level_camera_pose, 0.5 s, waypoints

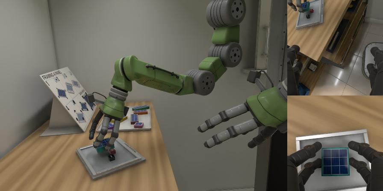R -160 285 618, -43 88 -20, -44 -1 90, 48, tips 18 -32 147, 18 32 147, -18 34 147, -18 -34 147. L 188 210 442, -50 71 49, 85 28 45, 126, tips 18 74 147, 18 -74 147, -18 -74 147, -18 74 147. Base. Camera 350, -1 23 97, 100 5 0
R460571404457588480456499590048t500500500i500500500m500500500r500500500 L547552360450571549585528545126t500500500i500500500m500500500r500500500 B500500500

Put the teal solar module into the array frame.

R461574388459588476448499586048i500500499m500486497r500514497
